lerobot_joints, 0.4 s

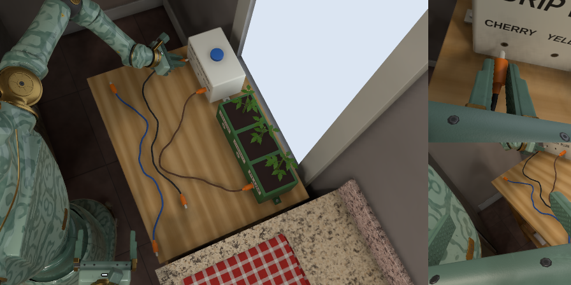R joints 23 37 -14 139 -102 86 -48, 295 -68 346, -11 95 -30, 98 6 -16, 110. L joints 63 82 -110 90 -10 -34 -42, 433 609 50, 70 34 -63, 43 -90 0, 15. Torso joints 360. Base. Camera 458 -247 1460, 7 36 -93, 100 4 9
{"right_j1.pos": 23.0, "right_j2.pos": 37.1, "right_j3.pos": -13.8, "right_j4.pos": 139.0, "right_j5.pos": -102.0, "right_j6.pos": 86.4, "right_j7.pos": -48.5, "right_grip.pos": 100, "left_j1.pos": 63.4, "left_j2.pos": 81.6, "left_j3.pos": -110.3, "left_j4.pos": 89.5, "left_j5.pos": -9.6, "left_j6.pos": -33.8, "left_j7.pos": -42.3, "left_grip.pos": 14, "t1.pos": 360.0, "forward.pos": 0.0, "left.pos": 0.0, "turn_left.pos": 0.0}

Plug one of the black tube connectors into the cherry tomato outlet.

{"right_j1.pos": 23.0, "right_j2.pos": 37.1, "right_j3.pos": -13.8, "right_j4.pos": 139.0, "right_j5.pos": -102.0, "right_j6.pos": 86.4, "right_j7.pos": -48.5, "right_grip.pos": 100, "left_j1.pos": 64.0, "left_j2.pos": 80.2, "left_j3.pos": -110.0, "left_j4.pos": 87.2, "left_j5.pos": -8.1, "left_j6.pos": -33.0, "left_j7.pos": -43.8, "left_grip.pos": 0, "t1.pos": 360.0, "forward.pos": 0.1, "left.pos": 0.1, "turn_left.pos": 0.0}
